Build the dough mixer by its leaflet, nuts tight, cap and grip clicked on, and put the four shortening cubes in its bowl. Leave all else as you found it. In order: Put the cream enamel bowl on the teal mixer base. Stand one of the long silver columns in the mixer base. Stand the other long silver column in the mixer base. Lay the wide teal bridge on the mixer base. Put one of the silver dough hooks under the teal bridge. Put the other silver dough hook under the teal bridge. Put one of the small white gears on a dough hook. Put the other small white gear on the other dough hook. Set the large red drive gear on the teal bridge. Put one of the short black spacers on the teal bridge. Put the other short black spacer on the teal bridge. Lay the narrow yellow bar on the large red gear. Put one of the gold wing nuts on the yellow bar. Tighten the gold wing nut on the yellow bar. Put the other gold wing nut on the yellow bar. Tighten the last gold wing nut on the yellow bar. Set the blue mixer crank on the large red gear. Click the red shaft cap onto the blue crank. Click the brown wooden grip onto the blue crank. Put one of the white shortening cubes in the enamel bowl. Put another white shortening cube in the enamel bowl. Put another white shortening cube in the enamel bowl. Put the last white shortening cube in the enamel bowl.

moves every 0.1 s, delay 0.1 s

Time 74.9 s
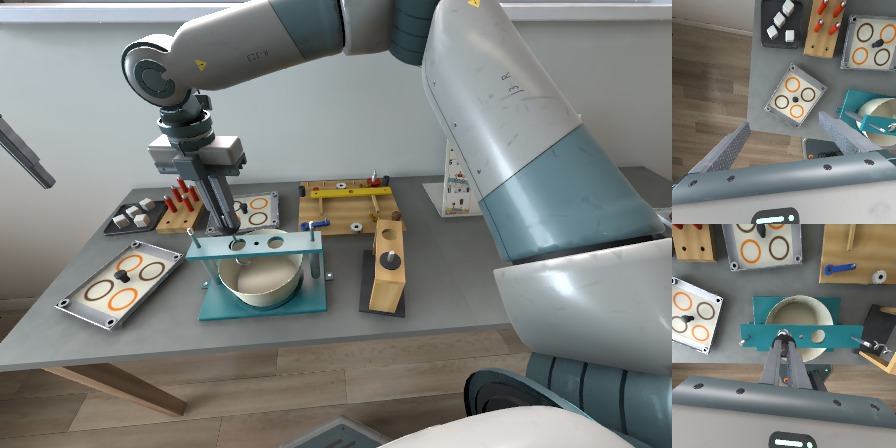C544 R451588340500600500600500494011e534502346 L357564337500600500593500537128e357513254 E478544

R502526499e495515506
R502517499e496511504
R501508499
hold
hold
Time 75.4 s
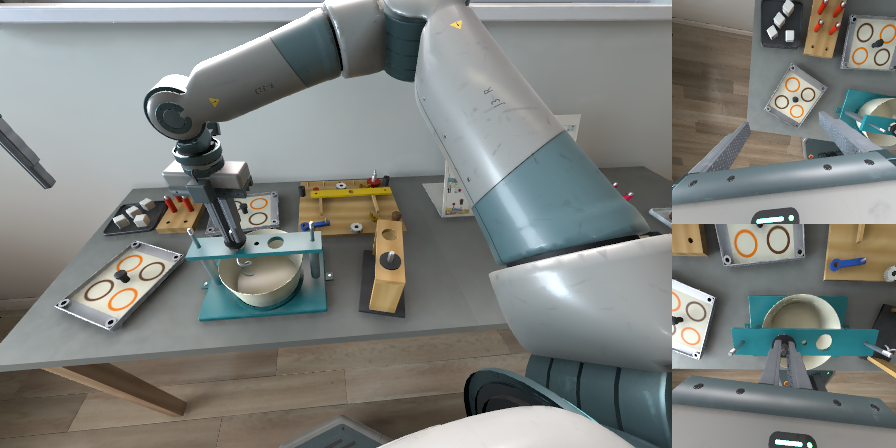C544 R451596340500600500600500494011e533506348 L357564337500600500593500537128e357513254 E478544

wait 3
R501500500
R501502500
R501504500
R502505499
R502505499
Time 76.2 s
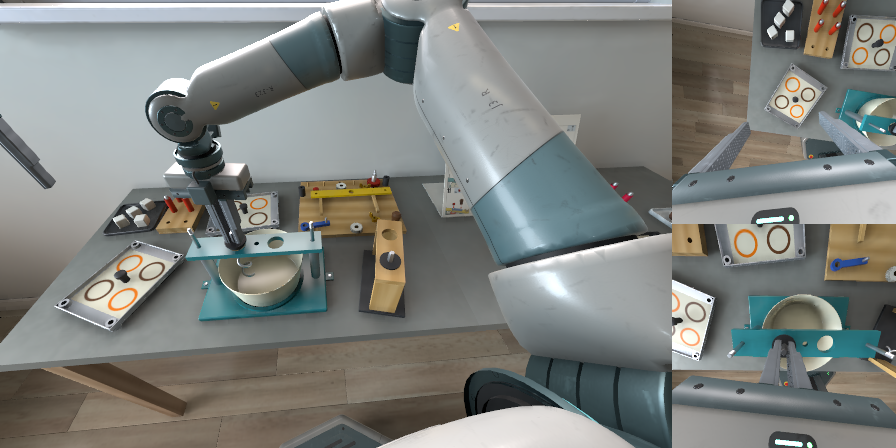C544 R450597340500600500600500494011e532507348 L357564337500600500593500537128e357513254 E478544

R502505499
R502505499
hold
R501501499
hold
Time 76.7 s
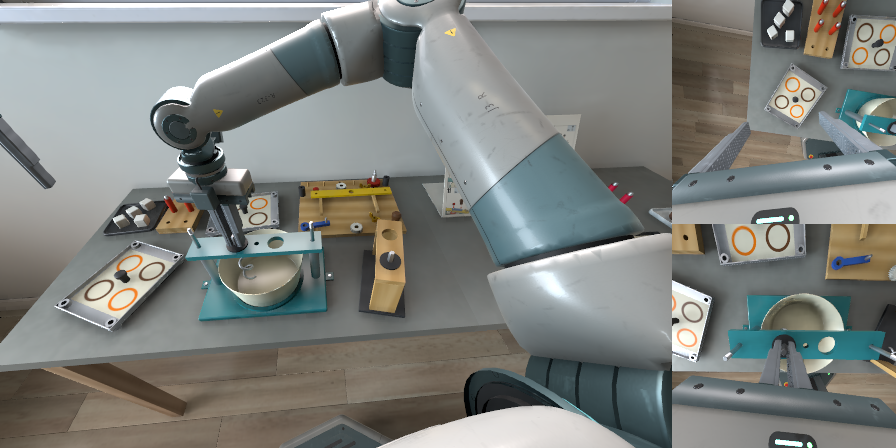C544 R451599340500600500600500494011e532508349 L357564337500600500593500537128e357513254 E478544

hold
hold
R501499500500500500513
hold
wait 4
R502494499
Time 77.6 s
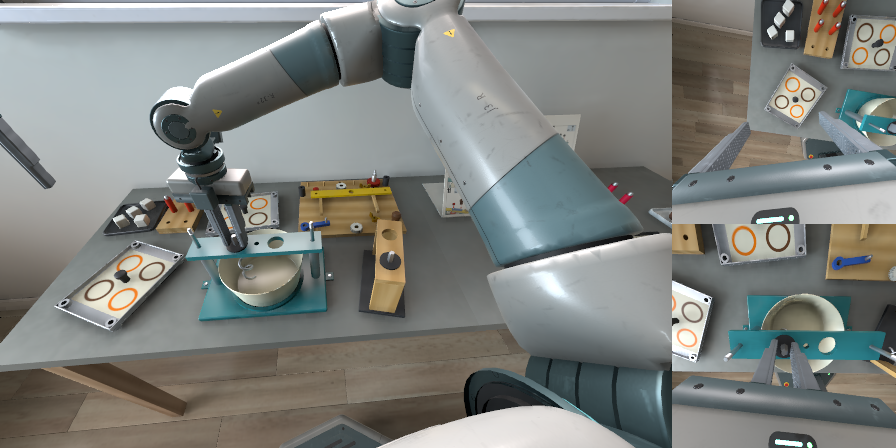C544 R450599340500600500600500494024e532508349 L357564337500600500593500537128e357513254 E478544

R502486499
R503473499500499500500
R506464499500498500500
R516459498500496500500e518480495
R530460496500494500500e530479497
